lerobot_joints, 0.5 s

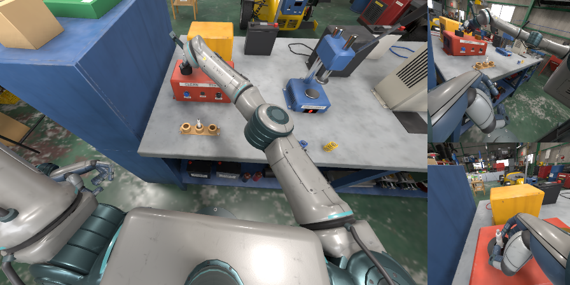R joints 90 -17 102 28 40 54 -106, 743 216 1045, 22 64 -73, 94 -34 -1, 1, tips 18 32 105, 19 63 105, 6 33 73, -8 29 67, -18 31 60. L joints 153 23 -70 126 77 -115 -73, 184 333 994, -37 -75 -55, -89 45 -1, 8, tips 18 -29 104, 18 -67 105, 7 -36 86, -8 -32 78, -18 -32 70. Torso joints 790. Camera 117 8 1430, 50 6 -86, 11 -99 0
{"right_j1.pos": 89.9, "right_j2.pos": -16.8, "right_j3.pos": 102.1, "right_j4.pos": 28.3, "right_j5.pos": 40.4, "right_j6.pos": 54.5, "right_j7.pos": -106.2, "right_grip.pos": 1, "right_thumb_x.pos": 18.0, "right_thumb_y.pos": 31.7, "right_thumb_z.pos": 104.6, "right_index_x.pos": 19.0, "right_index_y.pos": 62.8, "right_index_z.pos": 105.0, "right_middle_x.pos": 6.5, "right_middle_y.pos": 32.6, "right_middle_z.pos": 73.5, "right_ring_x.pos": -8.5, "right_ring_y.pos": 29.4, "right_ring_z.pos": 67.1, "right_little_x.pos": -18.1, "right_little_y.pos": 31.1, "right_little_z.pos": 59.6, "left_j1.pos": 153.3, "left_j2.pos": 22.6, "left_j3.pos": -69.8, "left_j4.pos": 125.7, "left_j5.pos": 77.0, "left_j6.pos": -115.1, "left_j7.pos": -73.2, "left_grip.pos": 8, "left_thumb_x.pos": 17.8, "left_thumb_y.pos": -28.7, "left_thumb_z.pos": 104.1, "left_index_x.pos": 17.8, "left_index_y.pos": -67.1, "left_index_z.pos": 105.1, "left_middle_x.pos": 6.7, "left_middle_y.pos": -36.0, "left_middle_z.pos": 86.1, "left_ring_x.pos": -8.3, "left_ring_y.pos": -31.6, "left_ring_z.pos": 78.4, "left_little_x.pos": -17.9, "left_little_y.pos": -32.0, "left_little_z.pos": 70.3, "t1.pos": 790.2}

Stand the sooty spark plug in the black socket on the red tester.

{"right_j1.pos": 90.5, "right_j2.pos": -11.5, "right_j3.pos": 101.0, "right_j4.pos": 36.8, "right_j5.pos": 39.3, "right_j6.pos": 57.5, "right_j7.pos": -103.8, "right_grip.pos": 8, "right_thumb_x.pos": 17.8, "right_thumb_y.pos": 28.3, "right_thumb_z.pos": 103.5, "right_index_x.pos": 17.9, "right_index_y.pos": 67.9, "right_index_z.pos": 105.6, "right_middle_x.pos": 6.5, "right_middle_y.pos": 35.4, "right_middle_z.pos": 85.4, "right_ring_x.pos": -8.3, "right_ring_y.pos": 31.4, "right_ring_z.pos": 77.1, "right_little_x.pos": -17.9, "right_little_y.pos": 32.5, "right_little_z.pos": 69.9, "left_j1.pos": 153.3, "left_j2.pos": 22.4, "left_j3.pos": -69.8, "left_j4.pos": 125.9, "left_j5.pos": 77.0, "left_j6.pos": -115.1, "left_j7.pos": -73.3, "left_grip.pos": 8, "left_thumb_x.pos": 17.8, "left_thumb_y.pos": -28.6, "left_thumb_z.pos": 104.2, "left_index_x.pos": 17.2, "left_index_y.pos": -67.4, "left_index_z.pos": 104.5, "left_middle_x.pos": 6.7, "left_middle_y.pos": -36.2, "left_middle_z.pos": 86.3, "left_ring_x.pos": -8.3, "left_ring_y.pos": -31.4, "left_ring_z.pos": 78.1, "left_little_x.pos": -17.7, "left_little_y.pos": -32.2, "left_little_z.pos": 70.7, "t1.pos": 790.3}
